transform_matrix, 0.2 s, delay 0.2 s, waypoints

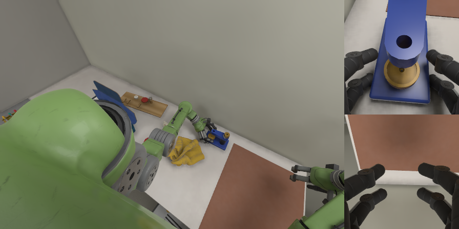R 541 -279 1050, 26 9 -96, -20 98 3, 41, tips 18 -28 146, 18 29 147, -18 29 147, -18 -29 147. L 585 127 888, 15 -77 -62, -98 -19 0, 59, tips 18 38 147, 18 -37 146, -18 -44 147, -18 43 147. Base. Head 39 51. Camera 93 48 1654, 48 39 -78, 63 -78 0
right matrix: -0.943 -0.205 0.263 0.541 -0.188 0.978 0.086 -0.279 -0.275 0.031 -0.961 1.050; gripper: 0.041; thumb: 0.018 -0.028 0.146; index: 0.018 0.029 0.147; middle: -0.018 0.029 0.147; ring: -0.018 -0.029 0.147
left matrix: 0.117 -0.982 0.149 0.585 -0.611 -0.189 -0.768 0.127 0.783 -0.001 -0.623 0.888; gripper: 0.059; thumb: 0.018 0.038 0.147; index: 0.018 -0.037 0.146; middle: -0.018 -0.044 0.147; ring: -0.018 0.043 0.147
base: 0.000 0.000 0.000
head: 0.684 0.898

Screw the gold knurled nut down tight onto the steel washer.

right matrix: -0.891 -0.356 0.280 0.546 -0.347 0.934 0.084 -0.254 -0.292 -0.022 -0.956 1.049; thumb: 0.018 -0.028 0.147; index: 0.018 0.028 0.146; middle: -0.018 0.028 0.146; ring: -0.018 -0.028 0.146
left matrix: 0.119 -0.981 0.150 0.585 -0.611 -0.192 -0.768 0.127 0.782 0.000 -0.623 0.888; index: 0.018 -0.038 0.146; middle: -0.018 0.000 0.135; ring: -0.018 0.001 0.135
